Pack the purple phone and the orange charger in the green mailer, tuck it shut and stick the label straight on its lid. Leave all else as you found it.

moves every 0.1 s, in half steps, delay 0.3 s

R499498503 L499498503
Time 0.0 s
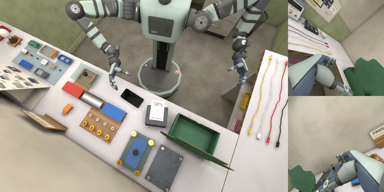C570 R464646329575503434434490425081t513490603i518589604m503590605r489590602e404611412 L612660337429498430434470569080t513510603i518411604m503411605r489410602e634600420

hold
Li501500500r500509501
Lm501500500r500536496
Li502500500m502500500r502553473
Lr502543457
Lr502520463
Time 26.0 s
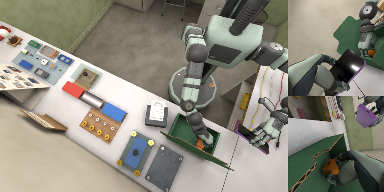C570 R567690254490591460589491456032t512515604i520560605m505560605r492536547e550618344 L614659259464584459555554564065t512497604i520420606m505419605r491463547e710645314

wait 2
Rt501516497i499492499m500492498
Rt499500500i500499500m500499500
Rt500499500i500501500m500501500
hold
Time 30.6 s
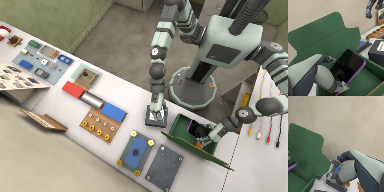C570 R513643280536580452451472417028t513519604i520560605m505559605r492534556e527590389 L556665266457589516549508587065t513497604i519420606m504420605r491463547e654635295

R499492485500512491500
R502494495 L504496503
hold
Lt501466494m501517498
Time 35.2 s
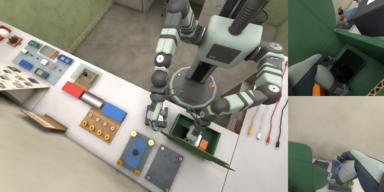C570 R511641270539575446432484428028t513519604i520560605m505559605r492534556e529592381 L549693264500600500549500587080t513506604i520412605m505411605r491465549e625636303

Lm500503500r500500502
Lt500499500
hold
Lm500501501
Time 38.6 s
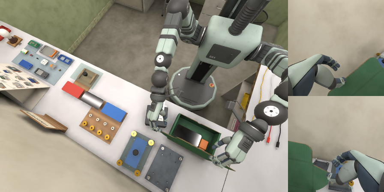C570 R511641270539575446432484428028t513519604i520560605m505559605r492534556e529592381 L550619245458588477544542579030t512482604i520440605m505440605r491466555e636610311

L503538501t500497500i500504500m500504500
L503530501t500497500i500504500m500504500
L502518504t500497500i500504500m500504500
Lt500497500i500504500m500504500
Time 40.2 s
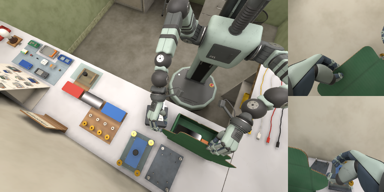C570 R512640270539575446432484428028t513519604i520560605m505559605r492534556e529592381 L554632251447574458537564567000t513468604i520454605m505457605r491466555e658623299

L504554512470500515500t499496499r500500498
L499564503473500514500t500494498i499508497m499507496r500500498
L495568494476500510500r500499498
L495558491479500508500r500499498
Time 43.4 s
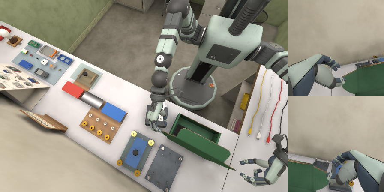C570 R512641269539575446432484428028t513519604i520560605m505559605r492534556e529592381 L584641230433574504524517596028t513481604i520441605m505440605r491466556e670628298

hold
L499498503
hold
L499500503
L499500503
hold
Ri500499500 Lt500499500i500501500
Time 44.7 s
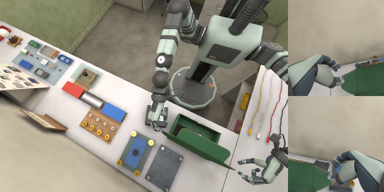C570 R513642268538574445432482429022t513523604i520557605m505557605r492534556e529592379 L582642230433574503523518596021t513477604i520444605m505443604r491466555e670630297

R511520486t500504500i500495500m500496500 L482518505t500497500i500505500m500504500r499500500
R505510493t500503500i500495500m500496500 L487512505t500497500i500504500m500504500
Rt500503500i500495500m500496500 Lt500497500i500505500m500505500
R501498502t499504500i500495500m500496500 Lt500497500i500505500m500505500
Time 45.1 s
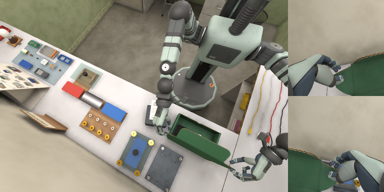C570 R517649264537574444432480429016t513525604i520553605m505554605r492534555e531594375 L577648231432574501523520595015t513475604i520448605m505446605r492466556e669633296

Ri500495500m500496500 Lt500497500i500505500m500505500
Rt500504500i500494500m500496500 Lt500497500i500505500m500505500
Rt500504500m500496500 Lt500496500i500505500m500505500
R500498504500504500500t500504500m500495500 L500498504500498500500m500505500
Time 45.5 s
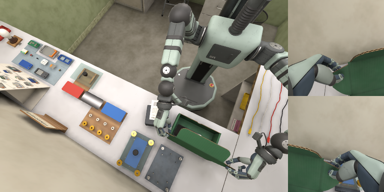C570 R518650263537574444432480429006t513529604i520547606m505549605r492534555e531595374 L576649231432573501523520595006t513471604i520453606m505452605r491466556e668633296

R503498505501514497500t500504498i499496498m500499499 L502498508502486499500t500496499i499504499m500503499e497506499
R506500508500524496500t502515494i497491496m500495496r500500499 L503500510503474501500t501485494i498508496m499507495r500500498
R509500509500532496500t503524488i496487494m499490493r500500497 L501500511504468500500t503476488i496512494m499511492
R507498510503534496500t504526487i496486494m499488493 L502500513506468499500t504474487i496512494m499513492r500500497
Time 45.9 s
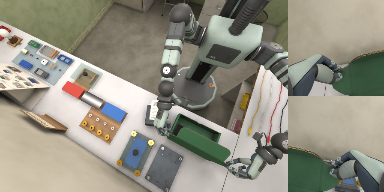C570 R518650263536574443431480431001t512531605i520543606m505545606r492534555e532594374 L576649231432574500522520596001t513469605i520457606m505456606r491466556e668634296

R507496510504534494500 L502500513507468501500i498513494m499514492
R507496510503534492500t505524488m500487493r500500498 L504500512510466502500i500514493r500500498
R510498511503532489500r500500498 L503500514510468502500r500500498
R512498510503530487500r500500498 L500498518513470503500i498513494m497515491r500500498
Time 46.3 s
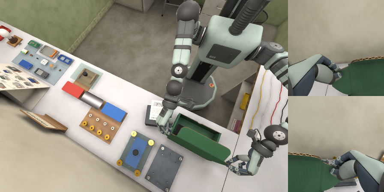C570 R519650264525574438416484448000t511533603i520541605m504546605r492534552e541591373 L576649233434574488500516599000t511467603i515458605m504455605r491466553e666632296

R515498508503528485500 L497498520516472505500i496511495m497516490r500500498
R520498508503526480500t508524488i497489494m501485491r500500498 L493498522519474506500i495509496r500499498
R523500506503524476500 L489498523522476509500e458476510
R526500502504520473500 L487500527524480512500t508478489i496510495m498519488r500499498e463472512
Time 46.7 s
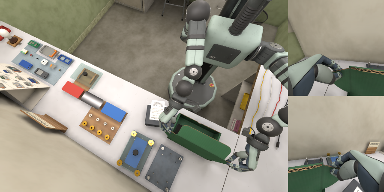C570 R520650266517574435406491466000t509533603i519540605m503546605r492534550e547591371 L577650234436574479479509597000t511466603i521460604m507454606r491466551e662629297

R529500499501518470500t511522490i498489495m500483490r500501499 L484502526525482514500t511479490i499513494e466476513
R531502495498516470500t513519491m500481489 L479504524526484516500e466480513
R536502491496516471500i498488494m499479487r500501499 L470502524522484518500m498520488r500499499e463482512
R540504486496516475500t514514493i496486493m498478487 L465502524518482518500e462484513
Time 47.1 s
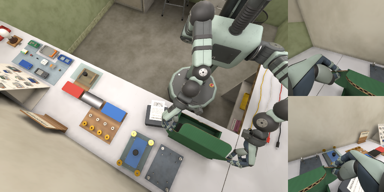C570 R523650268516574434401509486000t506538601i518540605m504549606r492534549e549591370 L577649238435573478459491591000t507464602i515458605m505453606r491465548e654623299

R537504484496516479500 L468500521514484515500m498516491r500499499e463486512
R534504483497510486500t510515492m498483491r499501499 L470500520510490511500t503475487m499514493e471492510
R532504484496502493500i496487494 L472500519506500508500e480494506
Le487500502
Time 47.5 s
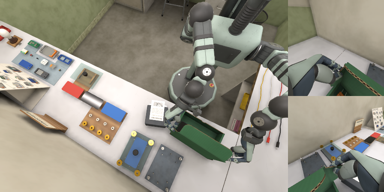C570 R526650268518569430404527502000t506542600i520541605m506551606r492535548e549592368 L575650240431569477446473580000t514468604i523455606m505455605r491464547e648619302

Rt511508497
hold
hold
R521506489499494498500
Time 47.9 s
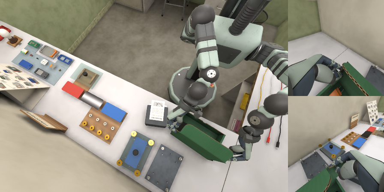C570 R527649267516567428405531507000t503547596i519543606m509550606r491536547e550592367 L575650241431567474442470576001t513467604i523454607m504454606r491464547e647618303

hold
R518506491 L478500514
R514504493500496500500 L481500512
R512502496 L486498507e499494503
R508500498499498503500t508505499i499489496m496489495 L491498505e502492504
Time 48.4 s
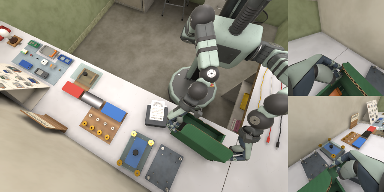C570 R527649267517567428405531507000t502548596i518543606m509549606r491536547e550592367 L574650240431567474442470576001t513467604i523454607m504454606r491464547e647618303

R504500500500494504500t503502500i500497499m499497499 L495498503e505494502
R504498500499490507500t501500500i500501500m501501500 L500498500e507496501
R503498501498486510500t501499500 L501498502t504475487i493514494m500515492e504496500
R501498502499486512500i500501500m500501500 L499498503e500496500
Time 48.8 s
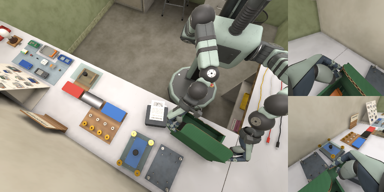C570 R527649267516567428405530508000t501547596i519542605m508549606r491536547e550592368 L575650240430567475444469577000t513467604i523456606m504454606r491464547e648617303

R499498503499484512500t502498501i499501500 Li494511495
R497500504499484512500t502496501i498503500m500503499 L496496505501502502500
R494500505499480516500t505486505i499511500m500506498r500499503
R491500509498476519500t508475507i500514499m499507499r501498505 Lt506475487i494509496m497516491
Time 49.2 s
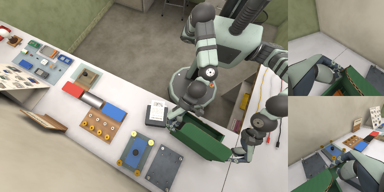C570 R527649267517568429403523499000t500547596i519545606m509551607r491536547e550591369 L576650239429567477445469577000t512467604i523459605m506454606r491464547e649615304

R489500510499474521500t511471507i501515499m497508500r501498506
R488502511500474522500t507482504i502511500r500499505 L502498504
R487504514498472523500t503493501i501505500r500500504
R486506516498472523500t501504500i501497500m499496499
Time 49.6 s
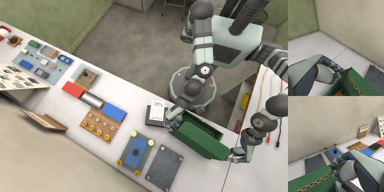C570 R526649268520570431402512484015t507529602i518554605m508559606r491534550e549590371 L575650239429567478446468578000t511466603i521459605m506454606r491464547e649615304

R484506517498472523500
R484506517500474522500
R488506515499480516500 Lt508475487m498517490
R492504511498488510500
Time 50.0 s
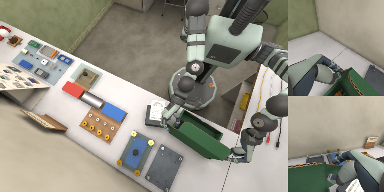C570 R523651271521573435407495464029t512519604i519560605m506560605r492534555e545589375 L575650239429567478446468578000t511466603i519459605m506454606r491464547e649615304

R496502506500494504500
Li498508496
hold
R501498502
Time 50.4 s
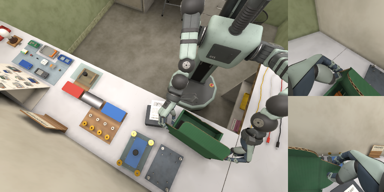C570 R520652273522575437414485452024t512521604i519558605m506558605r492534555e541588378 L575650239429567477446468578000t511467604i519459605m505454606r491464547e650615304

Li498506497
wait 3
R497498504498498501500i501499500m500499500 L504500503
R494498505498496501500t500503500i501496500m500496500
R490500507499492503500 Lt509474486i498505498m499518489
R489500510497490504500t500504500i500496500m500496500
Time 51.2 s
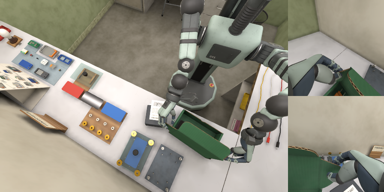C570 R520652273522575437414485451024t512521604i520558605m506558605r492534555e541588379 L575650239429567477446468578000t511467604i520459605m505454606r491464547e650615304

R491498509t500503500i500496500m500496500
R494496505498496501500t500503500i500496500m500496500
Rt500503500i500496500m500496500
Rt500504500i500496500m500495500
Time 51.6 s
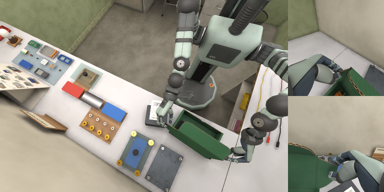C570 R518652275524574437417483447015t513525604i520553605m506553605r492534555e537588381 L575650239429567477446469578000t511467604i519458605m505454606r491464547e650615304

Ri500496500m500495500
Rt500504500i500495500m499500500
Rt500504500i500495500
Rt500504500i499495500m500502500
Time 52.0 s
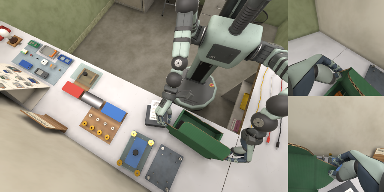C570 R518652275525574438418482446007t513529604i520549605m506549605r492534555e537588381 L575650239429567477446468578000t511467604i519458605m505454606r491464547e650615304

R504500503500506500500t500504500i499497500 L499500503i499505498m498519488
R506498504501512497500t500504499i499497499m500497499 L496500506
R512498505501520497500t501514494i498491496m499492497r500500498 L495500507e492492506
R517498507500528496500t503523488i496486493m499488494 L491498509e488490508
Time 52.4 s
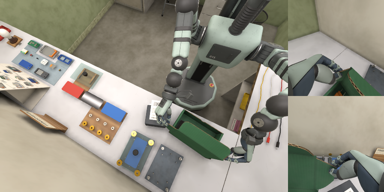C570 R518652275524574437417483448002t513532605i520545606m505549605r492534555e537588381 L575650239429567477446469578000t511467604i519458605m506454606r491464547e650615304

R519498506501532493500t504524487i496486493m499488493r500500497 L489498510e487496505
R521498505503532492500i496485493m500487493 L488500508e487500502
R522500504502530490500t506522489r500500498 L488500508
R525500505502530486500r500500498 L487500509
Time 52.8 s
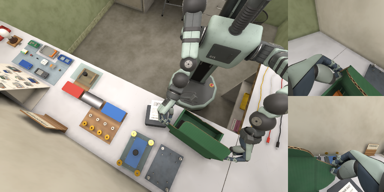C570 R520652276515574435408486464000t511536603i518544605m504548605r492534553e546587378 L574650241429567477445469578000t513467604i520457605m506454606r491464547e648614305

R530500501502526481500m496486493r500500498 L487500509
R534500496502522477500 L487500509
R538502492501516470500t508519491m495484491r500500498
R538502487499512467500 Li498509497m498518489
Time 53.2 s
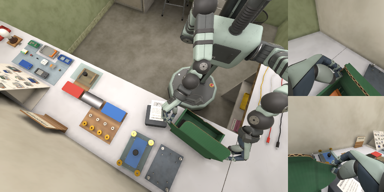C570 R522652278507575434402494483000t510538602i522543605m509548605r492534551e552587376 L573650241430567476445469577000t514467604i521456606m506454605r491464547e647613305

R541502479496510466500t512515492i494485492m495481489r500501498
R542504472495508469500 Lt504475487i497511496
R542504467494508474500t509515492i495487494m496484492 Lt501476488i494519492m498517492
R538506469494504480500
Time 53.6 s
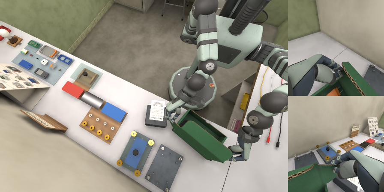C570 R527652277513573433401514497000t507543600i522543605m509550606r492534549e552588375 L573650241430567475443469577001t515467604i522453607m506453606r491464547e647613305

R522506477497494495500t511512495r500501499 L482500514
R500504491502484508500t511506498 L487498509
R482504500503476519500 L492498506
R471504504503474523500 L497498504
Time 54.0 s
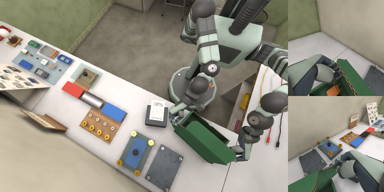C570 R531651273518569430404528503000t503551594i520541605m510552607r492535548e550589372 L574650240431568475443469576003t518467604i520450607m507451607r491464547e647613306

R469502505503478523500 L503498501
R471502504502482521500t509506498i497493497m496488494 L506496499t503475487i497516493m497516491
R479502502500488513500t503503499i499498499m498497498 L505498497
R488502504499494507500t500501499i501500500m500501500 L504498498i498512495
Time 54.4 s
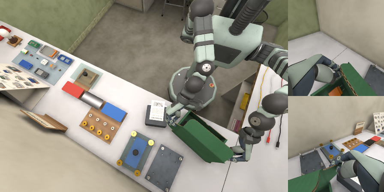C570 R526652274519573434402516490000t502549596i520540604m509550606r492536547e549589374 L574650240430567477444469577000t514466604i519455606m507454607r491464547e648613305

R493502504i501500500m501502500 L503500501
Rt501500500 Lt508475487i497509496
R496498497i499501499m500501499
R498494492t502499500i500504500m501503499
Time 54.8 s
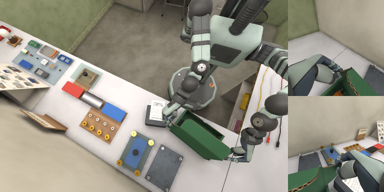C570 R523652274517575436402508483000t500547596i521542605m509551607r492536547e548589374 L575650239429567477446468578000t512467604i522460605m505453607r491464547e650613305

R500492487t505489503i501510500m500506499r500499502 Lt509474486m499516490
R503490485t506479506i500514500m498509499r500498505
R505490488t509475506m496505499r500498506
R504492494t507484504m497501500r500499505 Li496511495
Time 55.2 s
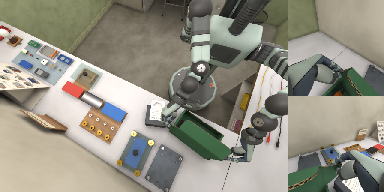C570 R522651273517575436402508483000t501545597i521545605m510554606r492536547e548589374 L575650239429566477446468578000t512467604i521459605m505453607r491464547e650613305

Rt505493502m498498500r500500504
R500498500
Ri499500501 Lt509474486
Li494511495
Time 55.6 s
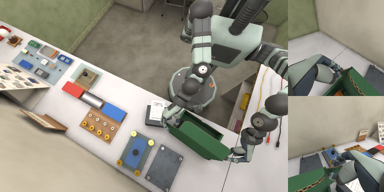C570 R523650270517575436402508483024t511522603i521557605m506559605r492534553e549590372 L575650239429567478446468578000t513467604i522459605m507454606r491464547e650613305

hold
Lt509474485i493512494
R499500503
Rt501500501
hold
Lt510473485
hold
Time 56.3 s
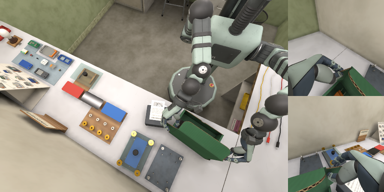C570 R523650270517575436402508483024t512521604i520558606m506558605r492534555e549590372 L575650239429567478446468578000t514467604i522459605m507454606r491464547e650614305

hold
R500494504498496505500 Lt511473485
R499490507496490509500
R497482511494482514500
R494478514494474519500
R494478514493470522500
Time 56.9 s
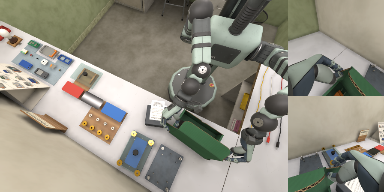C570 R522650270517574435402505481024t513521605i520558606m506558605r492534555e548589373 L575650239429567478446468578000t515467604i521459605m507454606r491464547e650613305

R494480514491470522500t500499500i500501500m500501501
R496486513491472522500t500495500i500505500m500504501
R496490513494470523500t500492500i500508500m500507500
R496492513494470523500t500491500i500509500m500508500
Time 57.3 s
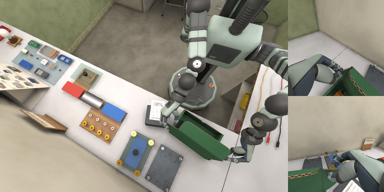C570 R521645273519573435408491463024t513521605i520558606m506558605r492534555e545587380 L575650239429567478446468578000t515467604i522459605m507454606r491464547e650614305

R493494513491470522500
R495494512491470522500
R495494512493470522500
R495496512493470522500
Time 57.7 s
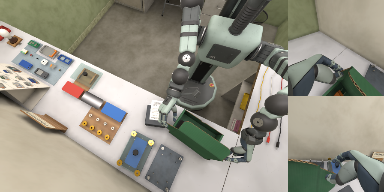C570 R520643275521573435421474445040t512513605i520566606m506566606r492534555e539586385 L575650239429567477446468578000t515467604i522459605m507454606r491464547e650614305

R495498512491470522500
R497500513491470522500
R498502510491470522500
R498504510493470522500
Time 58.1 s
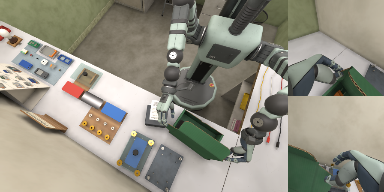C570 R519642277524572435440459431044t512511605i520568606m506567606r492534555e531588389 L575650239429567477446468578000t515467604i522459605m507454606r491464547e650614305

R498506510494470523500
R498506510492470524500
R498506510491470522500
R500506509493470522500
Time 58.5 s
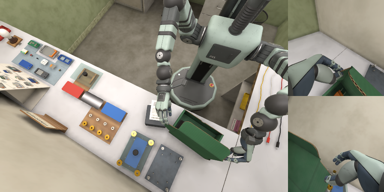C570 R518643279526572436461447425044t512511605i520568606m506567606r492534555e525590391 L575650239429567477446468578000t515467604i522459605m507454606r491464547e650614305

R500506509493470522500 Li494513493m497517490
R500506509491470522500
R500506509491470522500
R500506509493470522500
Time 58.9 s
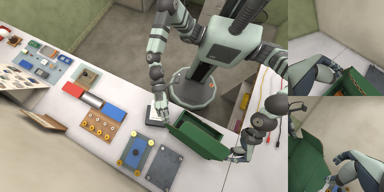C570 R518644281528573438491438422044t512511605i520568606m506567606r492534555e517596390 L575650239429567477446468578000t515467604i522459605m507454606r491464547e650614305

R500504509493470522500
R500504509491470522500
R501506506491470522500
R502506504493470522500
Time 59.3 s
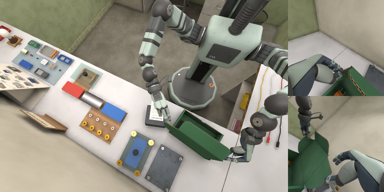C570 R517646282530574439514434427044t512511605i520568606m506567606r492534555e513600389 L575650240429567477446469578000t515467604i521459605m505454606r491464547e650613305

R503506501494470523500
R503508496491472522500
R503510492491470522500
R504510491493470522500
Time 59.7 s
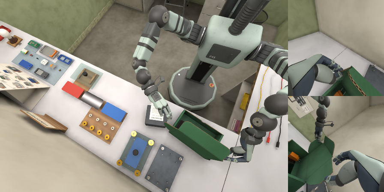C570 R517647284531575442544434439044t512511605i520568606m506567606r492534555e509606384 L575650240429567477446469578000t515467604i521459605m505454606r491464547e650613305

R504508491493470522500
R504508491491470522500 Lt511472484i495512494m499516490
R503510489491470522500
R506510490493470522500
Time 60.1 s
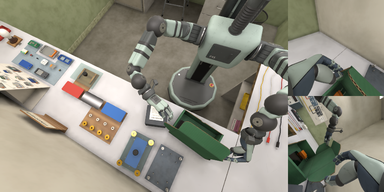C570 R517649282531577444566440455044t512511605i520568606m506567606r492534555e506614376 L575650239429567477446469578000t515467604i521459605m505454606r491464547e650613305

R506510490493470522500e493576459 Li497511495
R504508491491472522500e497574459
R501508493493474522500
R503506496495480516500 Lt510472484i493514493
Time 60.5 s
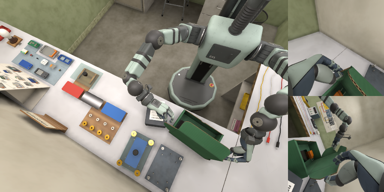C570 R517652280531578446583450475044t512511605i520568606m506567606r492534555e504627367 L575650239429567477446469578000t515467604i520458605m505454606r491464547e650613305

R504504500497486511500
R505500502498492505500 Li494513494
Li497511495
hold
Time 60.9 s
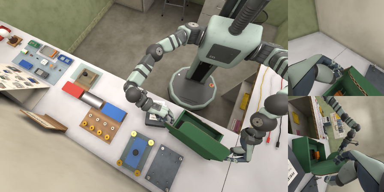C570 R516654278529580447591460491044t512511605i520568606m506567606r492534555e505636362 L575650239429567477446469578000t515467604i522459605m505454606r491464547e650613305

hold
Li495512494
R505498502
R508498503 Li494513494
